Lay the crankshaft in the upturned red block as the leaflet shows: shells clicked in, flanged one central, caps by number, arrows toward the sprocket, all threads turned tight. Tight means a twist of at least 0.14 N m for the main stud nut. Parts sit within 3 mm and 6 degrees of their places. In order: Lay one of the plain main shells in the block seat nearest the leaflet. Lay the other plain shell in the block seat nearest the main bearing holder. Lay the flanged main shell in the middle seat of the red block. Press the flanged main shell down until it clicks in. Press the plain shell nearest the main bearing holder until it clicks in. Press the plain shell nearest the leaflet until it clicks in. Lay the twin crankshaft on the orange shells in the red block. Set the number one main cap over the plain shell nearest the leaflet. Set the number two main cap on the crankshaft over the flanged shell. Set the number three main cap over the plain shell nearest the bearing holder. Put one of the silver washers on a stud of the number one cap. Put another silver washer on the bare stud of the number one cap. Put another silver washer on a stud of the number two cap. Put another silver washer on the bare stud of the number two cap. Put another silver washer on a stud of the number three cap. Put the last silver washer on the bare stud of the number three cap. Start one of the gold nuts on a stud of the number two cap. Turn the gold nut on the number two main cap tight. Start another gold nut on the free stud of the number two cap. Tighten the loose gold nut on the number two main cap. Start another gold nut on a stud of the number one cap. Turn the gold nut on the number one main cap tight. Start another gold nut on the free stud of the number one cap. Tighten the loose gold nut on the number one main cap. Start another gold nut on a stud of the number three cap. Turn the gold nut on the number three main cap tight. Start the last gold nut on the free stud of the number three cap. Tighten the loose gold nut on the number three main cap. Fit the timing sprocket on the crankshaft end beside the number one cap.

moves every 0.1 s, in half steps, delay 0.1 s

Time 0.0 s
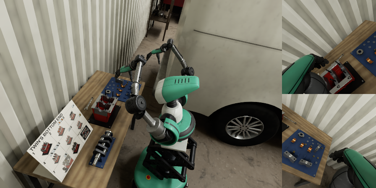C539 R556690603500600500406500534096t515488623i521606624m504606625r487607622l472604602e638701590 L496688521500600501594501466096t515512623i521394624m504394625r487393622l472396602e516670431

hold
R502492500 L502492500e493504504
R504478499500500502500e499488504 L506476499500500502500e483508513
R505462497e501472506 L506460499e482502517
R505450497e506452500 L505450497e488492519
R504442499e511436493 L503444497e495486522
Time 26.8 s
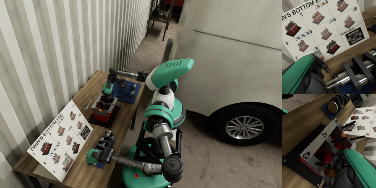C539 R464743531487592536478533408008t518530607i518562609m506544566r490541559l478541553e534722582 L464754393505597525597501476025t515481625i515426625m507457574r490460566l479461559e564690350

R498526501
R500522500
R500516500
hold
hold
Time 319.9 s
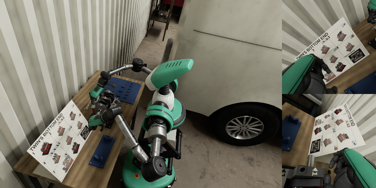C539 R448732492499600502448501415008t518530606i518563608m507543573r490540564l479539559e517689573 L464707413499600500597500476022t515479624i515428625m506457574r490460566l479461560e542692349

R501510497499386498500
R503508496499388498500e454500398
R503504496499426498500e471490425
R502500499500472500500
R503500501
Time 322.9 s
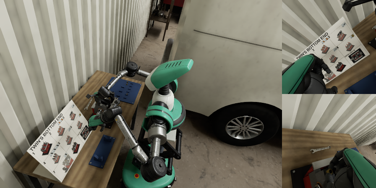C539 R449734492500600500452500588001t518535606i519556607m507545563r490542556l478542551e505682540 L464708412500600500597500476022t515479624i515428625m506457574r490460566l479461560e542692350

hold
R503498501500500500500
hold
R501498502t502514493i503487492r500501500
Rt500507497i501494497
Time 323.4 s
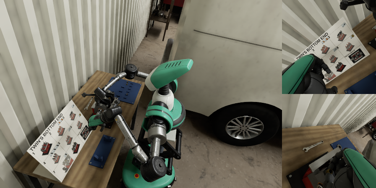C539 R450734492500600500477500597001t518535606i519556607m507545563r490542556l478542551e505682536 L464708413500600500597500476022t515479624i515428625m506457574r490460566l479461560e542692350

R501496502500496500500t500499500i500499500r500499500
R499496503500492500500i500501500r500499500e503490505
R501498502500490500500t500499499i500501499e506480508
R501498502500490500500t500498500i500502499e505480506
R501498502500490500500t500497500i500503500e503488507
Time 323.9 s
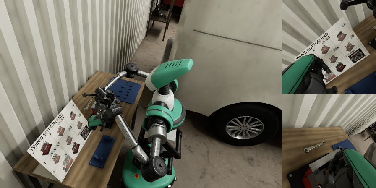C539 R449734492500600501471499596004t518532607i518558608m507545563r490542556l478542551e505680537 L464707413500600500597500476022t515479624i515428625m506457574r490460566l479461560e542692349

R499496503498460501500t500496500i500503500e507484534
R496492502497416499500t500497499
R499492503499390498500t500500499i500503500m500499505r500499502l500499501
R501494502500382500500t499502500i499502500m500498507r500499506l501498505
R500498500500382500500m500498507r500499505l500498504
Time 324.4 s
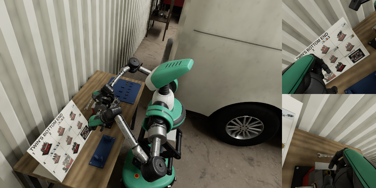C539 R449732493501600500426500567010t518528606i518562608m507544564r490542556l478542551e509676550 L464708413500600500597500476022t515479624i515428625m506457574r490460566l479461560e542692349

R499498498497382499500m499500506l501498506e541518591
R496498497497386499500r500500502
R497498499498394501500m500501503r500500502l501500504
R499500498498400501500r500500502
R497500499497402499500r500500502
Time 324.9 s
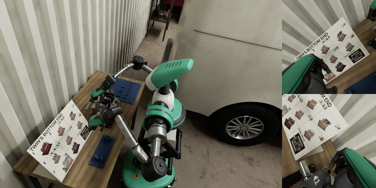C539 R448732492500600502409501458008t517530606i518563608m506543573r490541563l479539559e518682572 L464707413500600500597500476022t515479624i515428625m506457574r490460566l479461560e542692349

R497500499497404499500r500500502e497538504
R496500497497404499500r500500502e483550484
R498502496497404499500e470568461
R501506497499398498500
R501508497499390498500
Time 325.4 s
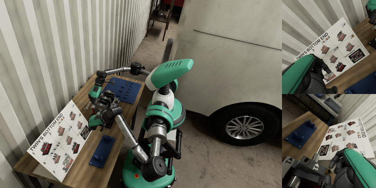C539 R448732492499600501478501402008t517530606i518563608m507543574r490541565l479540560e515695570 L464707413499600500597500476022t515479624i515428625m506457574r490460566l479461560e542692349

R502506495499410498500
R503504496499456498500
R502500499500488500500
hold
hold
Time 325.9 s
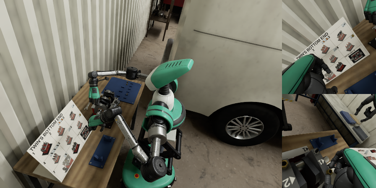C539 R448734491499600499529500404008t517530606i518563608m507543574r490541566l479540560e508698555 L464708413500600500597500476022t515479624i515428625m506457574r490460566l479461560e542692349

R498500501500502500500t500505500i500495500
R499502498500506500500
R500502500500510500500
R501500502500512500500t501498500i501495500
R501498502500510500500t501500499i501497499
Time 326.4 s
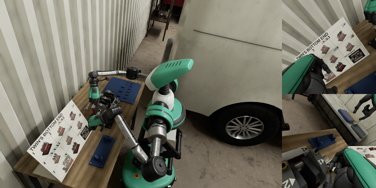C539 R448734492499600499524500403002t517534607i518559608m507543574r490541566l479540560e509699556 L464708413500600500597500476022t515479624i515428625m506457574r490460566l479461560e542692349

R500500500500514500500t501507496i502492495m500500498r500500498l500500498
R499500503502552499500t502514492i503487491m500500497r500500497e523496549
R500500504500592500500t502515492i503486491m500500497l501500497
R500498504499604503500t502516492i503485492m500500497r500500497
R502496504499602503500t501515493m500500497r500500497l501501498e535466554
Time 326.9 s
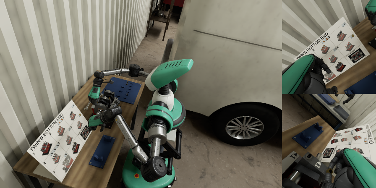C539 R448734492500600501485501401000t518535605i519557607m507543571r490541563l479540557e514698567 L464708412500600500597500476022t515479624i515428625m506457574r490460566l479461560e542692349

R502496504498598501500m500500497l500500498
R501498502498596501500i503485491m500500497r500500497l500500498
R501498502500596500500e497476495
R503498501501600502500t503515491m500500497r500501497l500501498
R503498501501606502500
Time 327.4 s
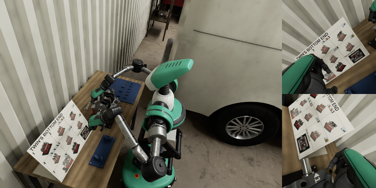C539 R448734492500600500408500461000t517535606i519557607m507544567r490540559l479540554e518690574 L464707413500600500597500476022t515479624i515428625m506457574r490460566l479461560e542692349

R503498501500610500500e464476437
R503498501500616500500m500501498r500501498l500501498
R503498501503618501500e457490403
R502498499502618499500e463482394
R502498499502618499500e474466388
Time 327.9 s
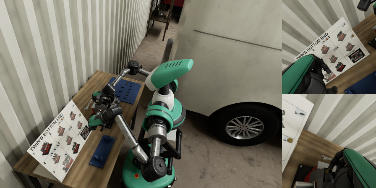C539 R449734492500600499421500562000t518535606i519557607m507544563r490542556l478542551e509686556 L464708413500600500597500476022t515479624i515428625m506457574r490460566l479461560e542692350

R502498499502614499500e483476393
R503496501502574499500
R501496502501528497500
R501498502
hold
